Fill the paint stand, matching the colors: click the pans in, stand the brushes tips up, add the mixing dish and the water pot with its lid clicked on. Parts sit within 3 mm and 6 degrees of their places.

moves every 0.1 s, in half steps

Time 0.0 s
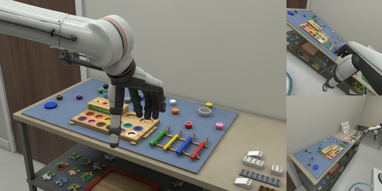C524 R489602437500600499541500591136t521485675i530648677m506649678r482650673l460647646e378526414

hold
Ri499500500m500497500
R498500501i497500500m500473498r500485502l500497502
Ri494500500m501438479r501441491l502469509
Ri493500499m502424446r502417458l509424494
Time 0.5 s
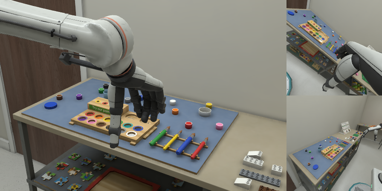C524 R489603437500600499541500591126t521485675i527648677m506615673r482624674l461637651e378526414

Rm503447440r503432425l510415454
Rm502479459r502471436l506448436
Rr501495468l501487452
Rm500499491l500501483
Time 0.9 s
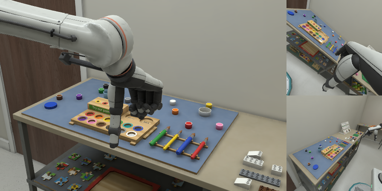C524 R489603437500600499541500591097t521484675i522643678m509562612r485557597l469554593e378526414

Rm500500493r501500497l501500495
Rl501500497 B503498500
Rl501500497 B512492500
Rl501501498 B523485500
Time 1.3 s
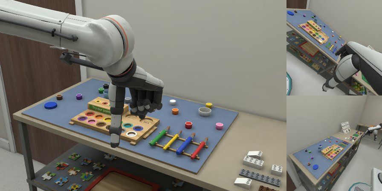C524 R491602438501600500541500591097t521484675i522643678m509562605r486557594l470554587e380526416

Rl501501498 B534478500
B541472500
Rl500501499 B547468500
R502500501 B550467500
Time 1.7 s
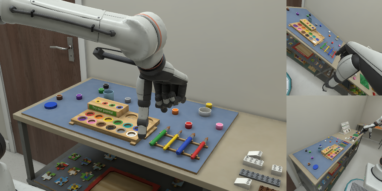C524 R509603450501600500541500591097t521484675i522643678m509562605r486557594l470555585e398526427

B551467500
B549468500
B542472500
B535477500
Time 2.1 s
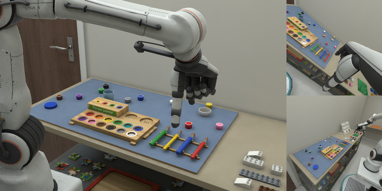C524 R531603464500600499541501591097t521484675i522643678m509562605r486557594l470556585e420526440

B526483500
B515490500
hold
hold
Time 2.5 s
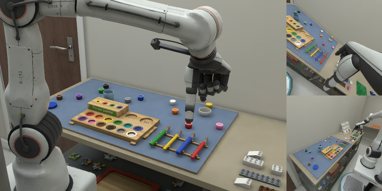C524 R538603468500600499541501591097t521484675i522643678m509562605r486557594l470556585e427526445

hold
hold
hold
hold
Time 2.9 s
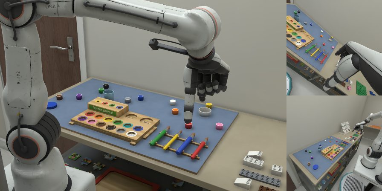C524 R538603468500600499541500591097t521484675i522643678m509562605r486557594l470556585e427526445

hold
R495502512t500504501i500497500
R492504523t500510501i500492500
R488508539t500514501i500492499
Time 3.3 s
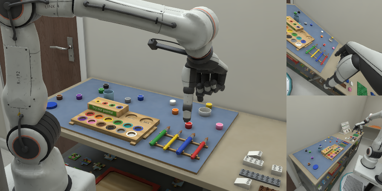C524 R537603471500600499541500591085t522492677i522635679m509562605r486557594l470556585e426526445

R485512554t500513500i500494498
R476516576t500512500i500492499
R472520589t500512500i500488500
R472522596500502500500t500513500i500486500
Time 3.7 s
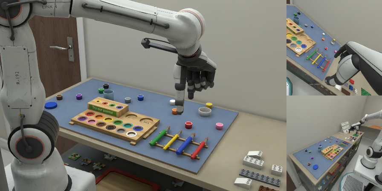C524 R532608489500600499541501591063t522508677i522623678m509562605r486557594l470556585e423526445

R473522595t500512500i500487500
R472522596t500511500i500487500
R470522596503502497500t500510500i500488500
R470522596503504497500t500510500i500489500
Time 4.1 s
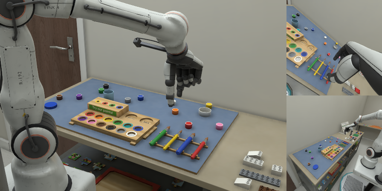C524 R526613510500600498543502590040t522523677i522606678m509562605r486557594l470556585e422526445

R472522596t500509500i500490500
R472524598502502499500t500509500i500496500
R472524596502502499500t500503500i499496500
R472526596504504499500t500504500
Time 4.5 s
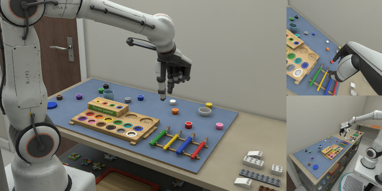C524 R520618531500600498545502589028t522531677i522600678m509562605r486557594l470556585e426526446

R473524593i500497500
R472524596504502499500t501517496i502484496m500500497r499500497l500500497
R473526595504502499500t500501500i500499500m500500501r499500500l500499500
R473528595504504499500t501510498i501490498m500500499r500500498l500500498
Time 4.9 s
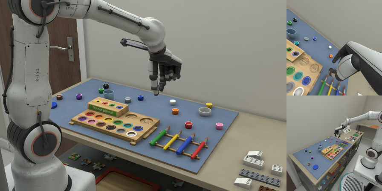C524 R515624552500600498546501589016t522539675i522592677m509562604r486557593l470555584e432527453

R473526593t499493502i498508502m500500502r500500502l500500501
R472526596502502499500i499506501
R473526595502502499500
R473528593504502499500
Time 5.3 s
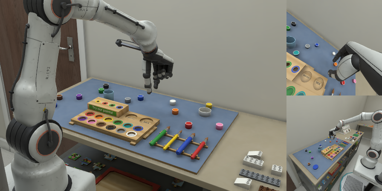C524 R509630573500600498548502588023t521535677i522598678m509562605r486557594l469556584e438529464

R473530593504502499500
R475530593504504499500
R473532593
R473534593502502499500
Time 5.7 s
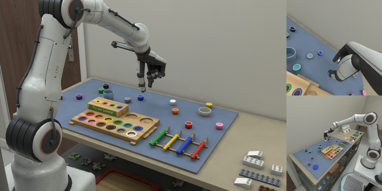C524 R503637591500600499550501587024t521535677i522598678m509562605r486557594l469556584e443535478

R474534591
R476538588
R476540584504502499500
R482538566
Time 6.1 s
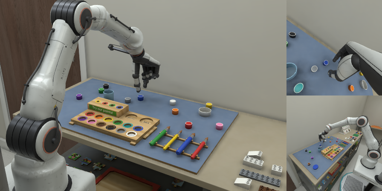C524 R497646613500600499551501586024t521535677i522598678m509562605r486557594l469556584e446543493

R487534548
R493524527
R498516513
R501510504
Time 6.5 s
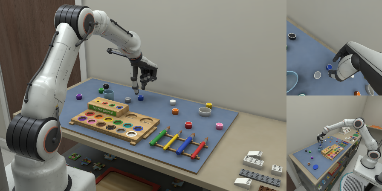C524 R496651619500600499551501586024t521535677i522598678m509562605r486557594l469556584e446548499

hold
R501502498
hold
R499498498
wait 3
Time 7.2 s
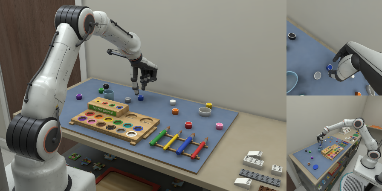C524 R496652619500600500551500586024t521535677i522598678m509562605r486557594l469556584e446549500

hold
R501496496
hold
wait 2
R501506498
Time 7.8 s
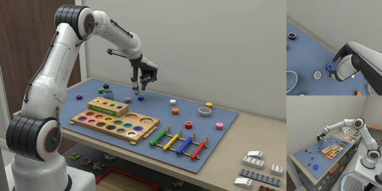C524 R496652619500600500551500586024t521535677i522598678m509562605r486557594l469556584e446548499

R504516499
R504524499
R502524499
R501522498
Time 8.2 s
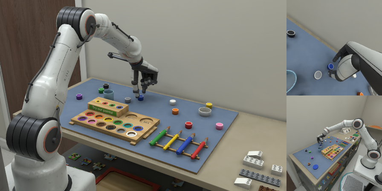C524 R497657619500600500551500586024t521535677i522598678m509562605r486557594l469556584e447550501

R501520498t500505500i499498500
R501514498t500507500i499496500
Ri500495500
R499498498t500505500i500495500
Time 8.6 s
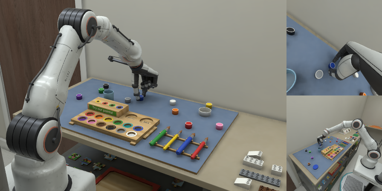C524 R497660619500600500551500586016t521541677i521595678m509562605r486557594l469556584e448551502

Rt500504500i500495500
Rt500504500i500495500
Rt500500499i500499500
Rt501505498i501494498m500500499r500500499l501500499
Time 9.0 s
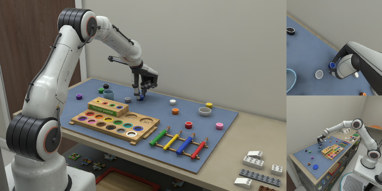C524 R497660619500600500551500586012t521543677i521592679m509562605r486557594l469556584e448551502

Rt501510497i501490497m500500496r500500496l501501496
Rt501514496i502487496m500499495
R501492496m500500495r500500496l501501496
R500486492t501513497m500500495r500500496l501501497
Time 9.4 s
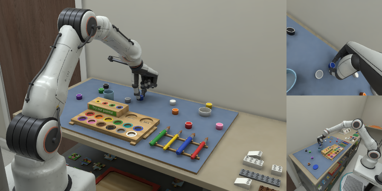C524 R497660619500600500551500586010t521545676i522590678m509561600r486557590l470557580e448551502

R500478477m500500496r500501496l501501497
R500474458500502500500m500500496r500501496l500501497
R499470432500512500500m500500496r500501496l500501497
R498470413498524501500m500500496r500501496l500501497
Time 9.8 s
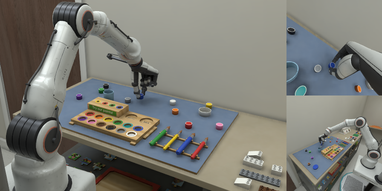C524 R497654610500600501554499584010t521545676i522590678m509562595r486558584l470558576e445544494

R497474405498530501500m500500496r500501496l500501497
R497480405498534501500
R499486411498536499500m500501497r499502498l500501498
R498488415496534499500
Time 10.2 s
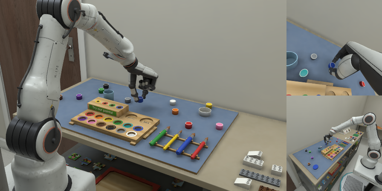C524 R496650590500600502573499568010t521545676i522590678m509562591r486559581l469559573e439535481

R499490417496534501500m500502498r499502499
R499490417496536499500
R499492417496536499500
R496494416496536499500
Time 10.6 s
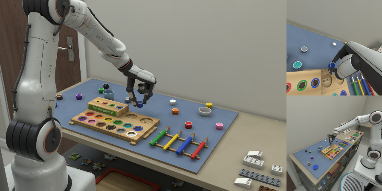C524 R496648572500600501589499547011t521545676i522590678m509564589r485560580l469560572e434531470

R498496413496534501500
R498498409498534501500
R499500402498534499500
R497506403496530499500
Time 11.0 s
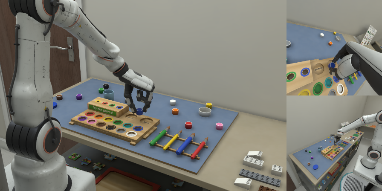C524 R495648553500600502597499522011t521545676i522590678m509564589r485560580l469560572e430528460

R497510418496520501500
R499514440496510501500
R501516462
R501514481
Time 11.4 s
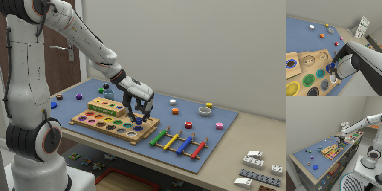C524 R495651539500600501599500513011t521545676i522590678m509564589r485560580l469560572e427527453

R500510492
R499504496
R499502498
hold
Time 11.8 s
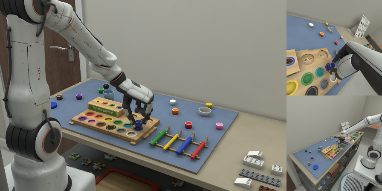C524 R495652538500600500599500513011t521545676i522590678m509564589r485560580l469560572e427527453

hold
hold
R498502501
R496508501
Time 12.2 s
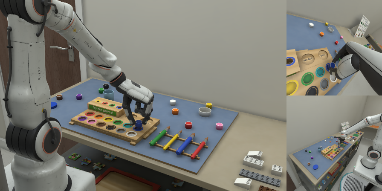C524 R494653538500600500599500513011t521545676i522590678m509564589r485560580l469560572e428527454

R498510499
R498510499
R499508498
hold
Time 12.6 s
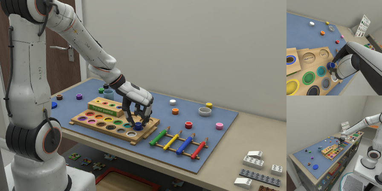C524 R494655538500600500599500513011t521545676i522590678m509564589r485560580l469560572e428527455

R499502498
R499504498t502509498i501491498
R499504498t500503499i500497499
R500502500t500499500i500501500
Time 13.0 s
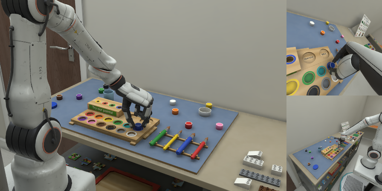C524 R494656538500600500599500513012t522544676i522591678m509564589r485560580l469560572e428527456

R500500500i500501500
Rt500498500i500502500
R499500498t500498500i500502500
Rt500498500
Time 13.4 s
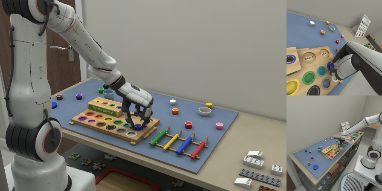C524 R494656538500600500599500513016t521542676i522593678m509564589r485560580l469560572e429527456

Rt500497500m500499505r500499502l501498503
R499498498m500498510r501495505l500498504
R499490498t500498500m500496508r500498508l501497508
R502482499t500497500i500502500m499499508r500499506l500499505
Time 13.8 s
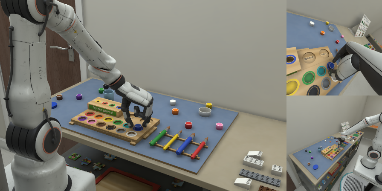C524 R494655538500600500599500513017t521539676i522594678m509560598r486557587l469557579e428527455

R504480501501500502500m499501507r500500504l500500504
R508484500500500506500t500502500i499497500m499502507r500500506l501499505
R508488500499500511500t500505500m500501504
R506492500498500513500i499495500
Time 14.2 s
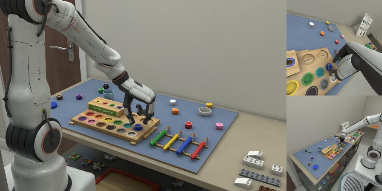C524 R495652538494600499599506513015t521541676i521593678m509562605r486557593l470556584e428527454

R504494499498500509500t500504500i500494500
R502494499t500503500i501494500
Rt500503500i501494500
R500500500t500503500i501494500
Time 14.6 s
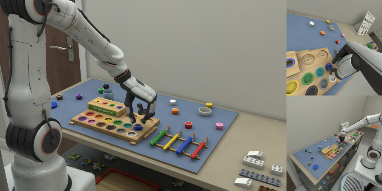C524 R495651538492600499599509513008t521545676i522586678m509562605r486557593l470556585e428527454

R499504498t500503500i500494500
R499504498t500503500i500494500
R499504498t500504500
R499506498
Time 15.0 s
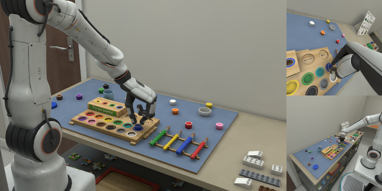C524 R495652538492600499599508513001t522549676i523580679m509562605r486557593l470556585e429527455

R499512498t500504500
R500516500t500504500
R500518500t500504500
R499522496t500502499i501496498
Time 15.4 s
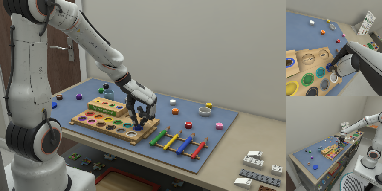C524 R496654538492600499599508513000t522552677i523578678m509562605r486557593l470556585e429527456

R497526497t500508497i501492497m500500496r500501497l500500497
R497530497t501513496i502488496r500500496l501500496
Ri502487496m500500495r500500496l501501496
Rm500500495r500500496l501501496
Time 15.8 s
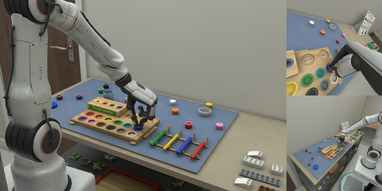C524 R496655538493600500599507513000t521550677i524574677m509562600r486557589l470556580e430527457

Rr500500496
Rm500500496r500501496l501501497
R491524498i502490497m500500497r500500497l500500498
R490506501t501508497i500498499m500499500r499500500l501500500
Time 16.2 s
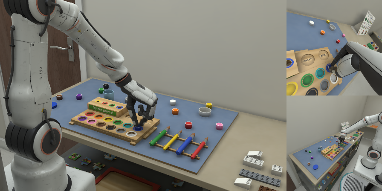C524 R496654538493600499599507513000t521551677i524575677m509562595r486558585l470557577e430527457

R488486508t501495499i499513501m500500503r500500504l500499502
R482472524t501484500i498521501m500501506r500500506
R479462542500504500500t500481502i498521501m500501506r500500504l501497504
R470462563499508498500m500500503r500500503l501498504
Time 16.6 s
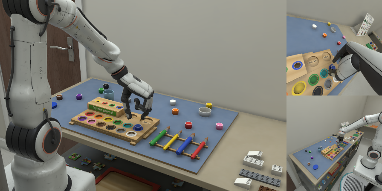C524 R492648545493600499599507510021t522537677i522596678m509563602r486557590l470555581e429527456

R463468580499512498500i500504500m500500503r500500503
R459474587499516498500t500499500i500501500r500500503l500500502
R455478590499518496500m500500502l500501502
R455484588501518496500m500499502
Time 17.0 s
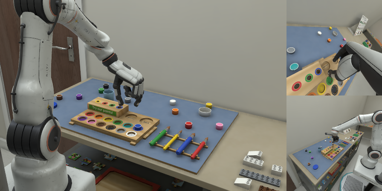C524 R483643564496600499600504498024t522535677i522599678m509562604r486557594l470555584e430530469

R455490590501520496500
R455498590501520498500
R459508589501516498500
R461518582501514498500
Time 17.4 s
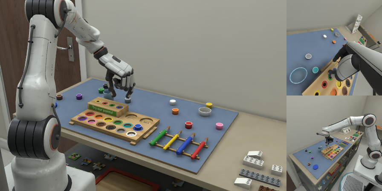C524 R473643585499600500599501484024t522535677i522599678m509562606r486557594l470555584e429538488

R465528573501512498500
R475536551501508498500
R486538529
R494530514502500501500
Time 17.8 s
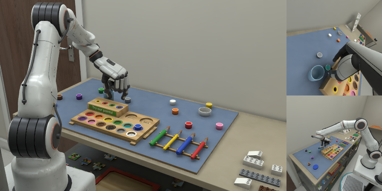C524 R468651595501600499598499478024t522535677i522599678m509562606r486557594l470555584e427547502

R499520504
R502510499
R503504495
hold
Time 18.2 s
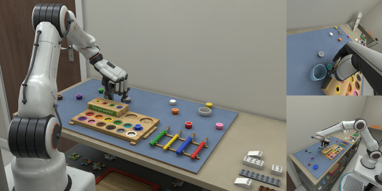C524 R468653595500600500598500478024t522535677i522599678m509562606r486557594l470555584e428548503

R501498498
hold
hold
R501506498
R502512499
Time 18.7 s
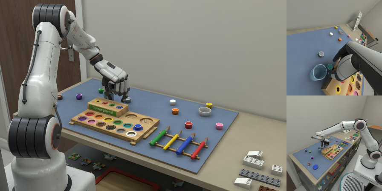C524 R468654596500600500598500478024t522535677i522599678m509562606r486557594l470555584e428548503

R502520499
R501522498
R501520496
R501514498t500503500i500496500
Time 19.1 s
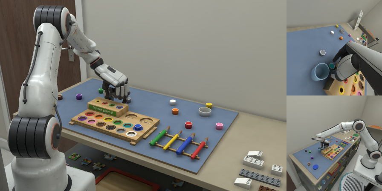C524 R468659596500600500598500478024t522535677i522599678m509562606r486557594l470555584e428550505

R501510498t500506500i500494500
R501504498i500494500
R501500498t500505500i500494500
Rt500505500i500494500
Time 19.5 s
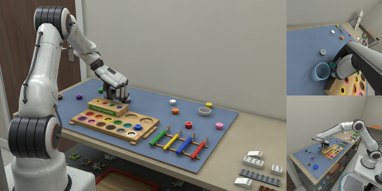C524 R468660596500600500598500478014t522541677i522591679m509562606r486557594l470555584e428550506

Ri500494500
Rt500502499i500496499
Rt500507498i501492497m500500497r500500498l500501498
Rt501512497i502487496m500499495r500500496l501501496
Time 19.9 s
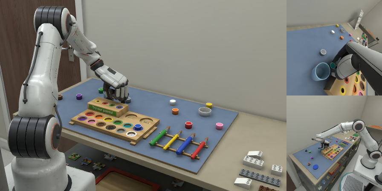C524 R468660596500600500598500478012t521542677i522588678m509562604r486557593l470556583e428550506

Rt501515496i502487496r500500496
R501490498i502487496m500500495r500500496l501501496
R501482498t501515496m500500495r500500496l501501497
R503464495r500500496l501501497
